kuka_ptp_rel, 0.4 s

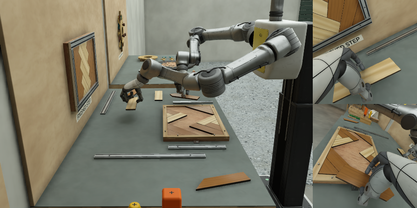R joints 68 58 -86 126 69 -36 25, 499 -57 72, -20 9 -98, 42 91 -1, 26, tips 15 21 122, 17 78 124, 7 48 69, -11 46 60. L joints 61 31 -60 81 39 -62 67, 798 66 81, 0 -21 -98, -100 0 0, 27, tips 15 -20 123, 17 -77 124, 7 -48 68, -11 -46 60. Torso joints 744. Base. Camera 662 1563 579, 0 -95 -32, -100 0 -2

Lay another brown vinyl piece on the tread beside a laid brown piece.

R: PTP_REL {A1 -4.93, A2 -14.07, A3 5.32, A4 -6.27, A5 -20.19, A6 -12.56, A7 26.23}
R: GRIP(11.1)
L: PTP_REL {A1 -0.01, A2 0.02, A3 0.00, A4 0.09, A5 -0.05, A6 -0.05, A7 0.06}
L: GRIP(11.2)
